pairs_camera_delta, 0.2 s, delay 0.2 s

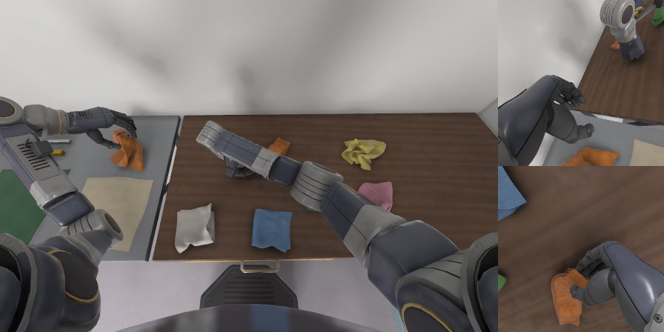R 19 3 748, 82 2 57, -46 60 65, 23, tips 15 28 124, 21 65 126, 4 66 125, -13 66 122, -28 68 110. L -371 -79 605, 19 39 90, -75 65 -12, 40, tips 15 -19 125, 21 -74 126, 4 -75 125, -12 -75 122, -28 -77 109. Base. Head 0 57. Camera 1470, 0 -54 -84

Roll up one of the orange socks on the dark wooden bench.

R: position x=-3 y=+1 z=-1 rotation rx=+0.0 ry=-0.3 rz=+0.2 grip=-1 thumb thumb_x=+0 thumb_y=+0 thumb_z=+0 index index_x=+0 index_y=+0 index_z=+0 middle middle_x=+0 middle_y=+0 middle_z=+0 ring ring_x=+0 ring_y=+0 ring_z=+0 little little_x=+0 little_y=+0 little_z=+0 | L: position x=+0 y=+0 z=+0 grip=-1 thumb thumb_x=+0 thumb_y=+0 thumb_z=+0 index index_x=+0 index_y=+0 index_z=+0 middle middle_x=+0 middle_y=+0 middle_z=+0 ring ring_x=+0 ring_y=-1 ring_z=+0 little little_x=+0 little_y=-1 little_z=+0
